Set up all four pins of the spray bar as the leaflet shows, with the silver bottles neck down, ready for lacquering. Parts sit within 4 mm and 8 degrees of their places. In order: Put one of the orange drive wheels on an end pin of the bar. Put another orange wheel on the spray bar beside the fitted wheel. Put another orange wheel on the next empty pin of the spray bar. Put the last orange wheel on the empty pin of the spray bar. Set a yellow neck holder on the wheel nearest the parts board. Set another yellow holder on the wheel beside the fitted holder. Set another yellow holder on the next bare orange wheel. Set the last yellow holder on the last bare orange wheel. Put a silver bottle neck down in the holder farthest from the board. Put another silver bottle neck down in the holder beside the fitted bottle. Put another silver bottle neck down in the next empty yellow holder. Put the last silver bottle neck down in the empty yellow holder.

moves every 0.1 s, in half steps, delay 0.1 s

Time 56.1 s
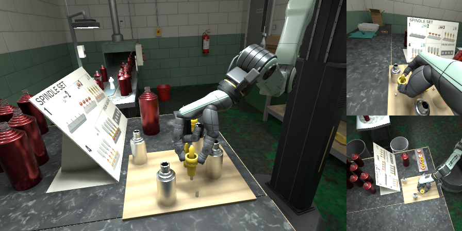C524 R508568348485588454405499531011t520535648i523578650m508553581r487549572e597548432

R470464591493502505500
R475466591495502504500m500501497r500501497
R478470595497502503500
R482474595498500505500
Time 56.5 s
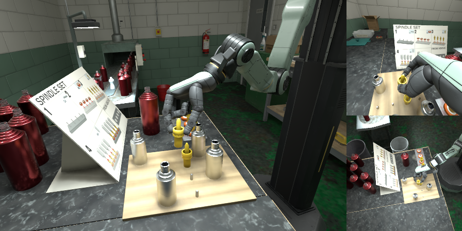C524 R501559368481585450405498533011t519535648i523578650m508553577r487550569e597553443

R487478596t503523492r500501499
R490480599499502503500
R494484599501502504500
R501490599
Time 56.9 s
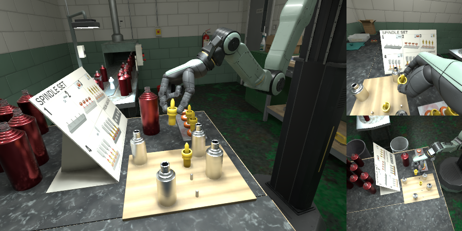C524 R498554390479583449406496533012t520535648i523578650m508554576r487551567e599556453

R505494600503500501500
R510502600504500501500
R515508598506500498500
R521514596506500498500t504523493m500500499
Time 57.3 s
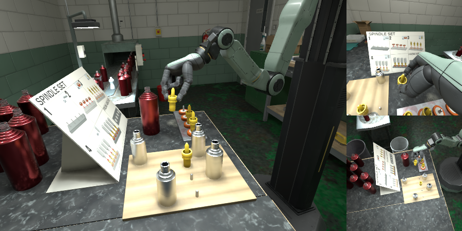C524 R498553412478584450406494533012t520535648i523578650m508554576r487551567e604560463

R524518593507498495500
R529526589506498494500
R534532586506498494500
R535536577506498492500
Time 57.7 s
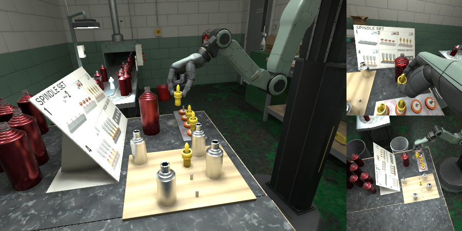C524 R504557433481586454405496531012t521535648i523578650m508554575r487551567e612562471

R533538563506500492500
R522540539504500494500
R510536518
R502522506501500497500
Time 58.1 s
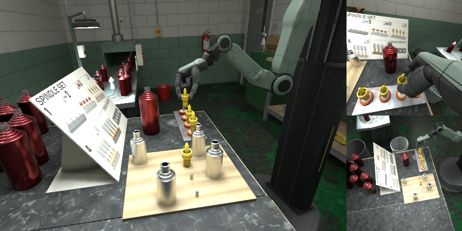C524 R511565447485589456405499531012t521535648i523578650m508554575r487551567e621564475

hold
R500500500
hold
hold
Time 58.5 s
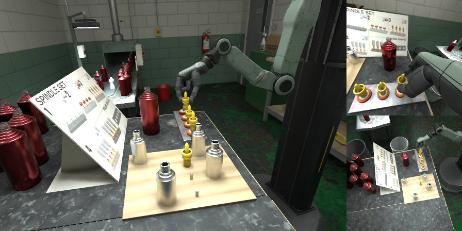C524 R511568448486589457405500530012t521535648i523578650m508554575r487551567e622564475

R501506502
R501514502
R501522502501500502500
R500528500t502518495i501481494
R502530499500500500500t501506499i500494499
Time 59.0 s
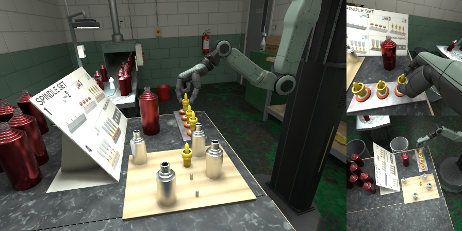C524 R511571448486589457405500530012t521535648i523578650m508554575r487551567e624564475

R502530499t500499500i501500500
R500520500i501501500
hold
Rt500500499i500501500
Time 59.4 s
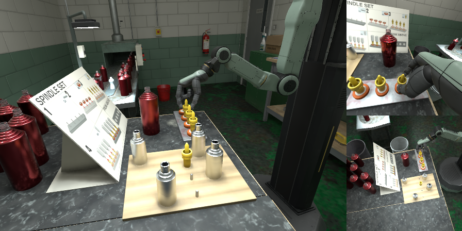C524 R511577448486589457405500530015t521533649i523579651m508554575r487551567e627564475

Rt500498500i500503500
R500500500t500494500i499506500m500499504r500499503
Rt499494500i498505499m500499507r500497507
Rt499496500m499501508r500497508
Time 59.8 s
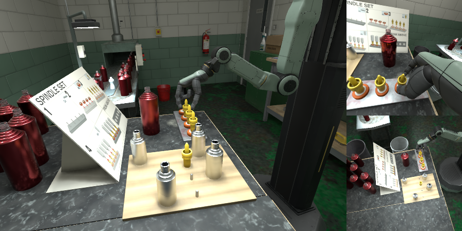C524 R511577448486589457405500530020t521529648i522584651m508553578r487551569e627564475

R500494500m499500507r500499507
R499472498i499500500m500500506r500500505
R499448492t499497500i499502500m500500503r500500504
R499442473501494502500m500500503
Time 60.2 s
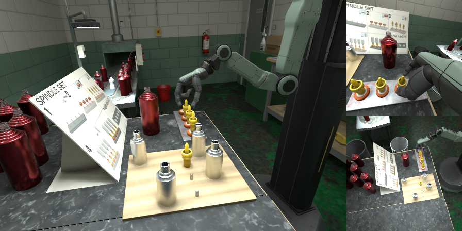C524 R511573448486589457405499530024t520526648i520586650m508553587r487548578e626564475

R495446451502490506500
R493454424503486508500
R492460405502484506500m500500501
R493470396502482506500
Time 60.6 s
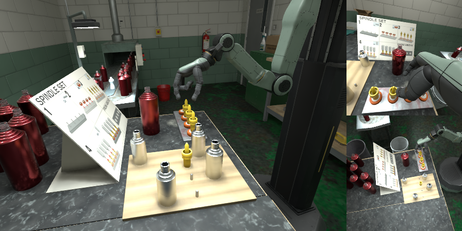C524 R510561435486589457403495522027t519524648i520588650m508553589r487548580e618564473

R493476394501482504500
R491480395501484502500
R490486393503486501500
R490496391504486499500
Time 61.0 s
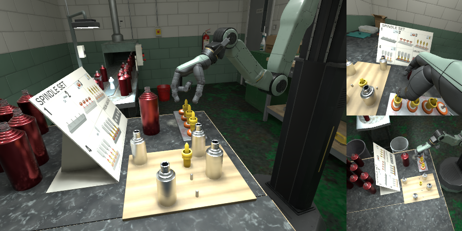C524 R509556411489590458401492510027t519524648i520588650m508553589r487548580e609561466

R491502391505486496500
R490508393506488494500
R489516396508490493500
R492534412508492493500
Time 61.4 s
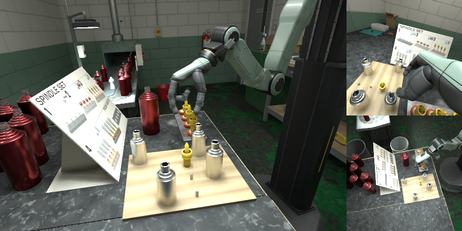C524 R507558387496592462400496500027t519524648i520588650m508553589r487548580e600557455

R494550434506494494500
R496554463503496497500
R497548486
R500532500500500500500
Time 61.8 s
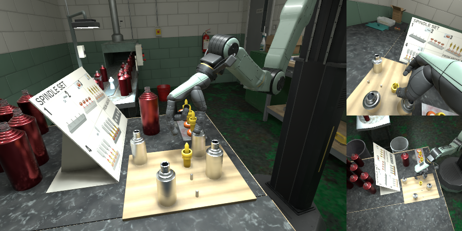C524 R506568374501594466400500496027t519524648i520588650m508553589r487548580e596554447

hold
hold
hold
R500518494
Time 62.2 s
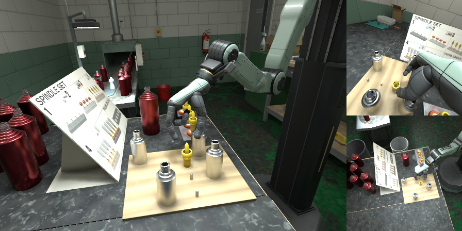C524 R507571375501594466400500496027t519524648i520588650m508553589r487548580e597554448

R500534487t500501500
R501540485t500504500i500496500
R502536487
R500534489t500504500i500496500
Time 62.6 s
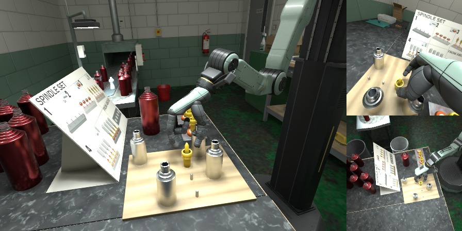C524 R507577372502594466400500496024t519526648i520586650m508553589r487548580e598555448

R501528491t500503500i500496500
R501514496t500503500i500496500
Rt500503500i500496500
R500500500t500503500i500496500
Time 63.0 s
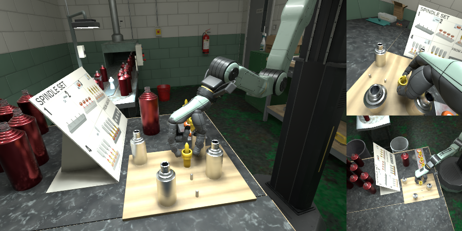C524 R507582370501594466400500496018t520530648i520582650m508553589r487548580e599555448

Rt500503500i500496500
Rt500503500i501496500
hold
Rt501511497i502489497m500500498r500501498
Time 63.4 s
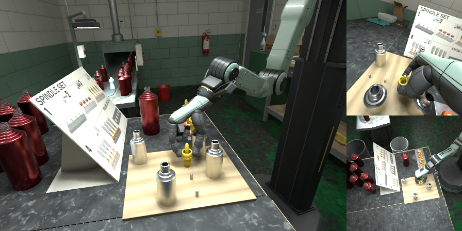C524 R507582370501594466400500496015t520532649i521579650m508553589r487548580e599555448

Rt502520494i503480493m500500496r500500496
Rt502523493i503478492
Rt502523493i503478492m500500496r500500497
Ri503478493m500500496r500500497
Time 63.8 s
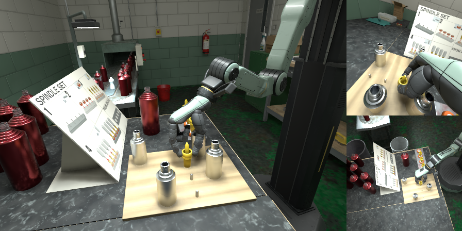C524 R507582370501594466400500496012t519534648i521577649m508553586r487548576e599555448

Rt503523493m500500496r500500497
R500494500t504523493m500500496r500500497
R500470500m500500496r500501497
R499442503
